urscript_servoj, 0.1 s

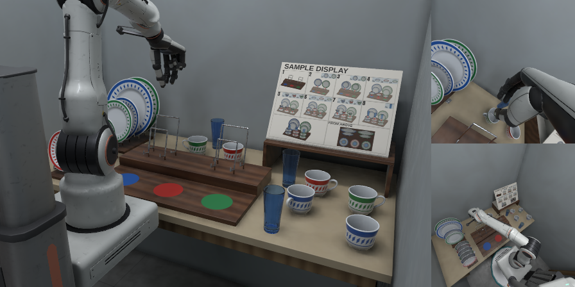R joints -17 3 101 -29 41 17, 665 164 1083, 10 0 -99, 99 2 10, 26, tips 22 43 177, 34 90 178, 9 91 178, -14 57 94, -30 56 85. Torso joints 454. Base. Camera -561 -622 1367, 85 40 -35, 43 -90 1
servoj([-0.2989, 0.0572, 1.7684, -0.5082, 0.7101, 0.2919])
rq_move(206)
set_thumb([0.022, 0.043, 0.177])
set_index([0.034, 0.090, 0.178])
set_middle([0.009, 0.091, 0.178])
set_ring([-0.014, 0.057, 0.094])
set_little([-0.030, 0.056, 0.085])
set_torso([0.454])
set_base([0.000, 0.000, 0.0000])

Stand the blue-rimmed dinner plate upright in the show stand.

servoj([-0.3782, 0.1516, 1.6675, -0.6072, 0.7117, 0.4340])
rq_move(207)
set_little([-0.029, 0.056, 0.085])
set_base([0.000, 0.000, -0.0003])
